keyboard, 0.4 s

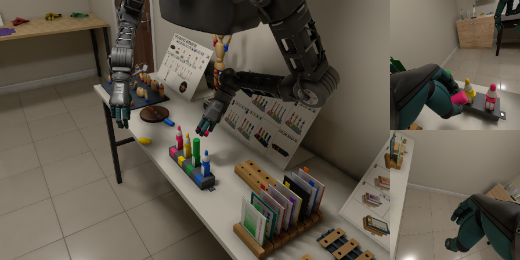R -243 562 924, 1 100 0, -5 0 -100, 40, tips 15 19 124, 24 74 126, 6 75 126, -10 40 66. L 33 633 977, -34 94 11, 30 -1 95, 20, tips 14 -28 124, 24 -62 125, 7 -63 125, -10 -42 57. Base. Camera 1585, 1 54 84, 100 -1 0

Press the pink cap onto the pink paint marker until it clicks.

R> x1 L> a33 r35 w7 i11 e31 j15 x15
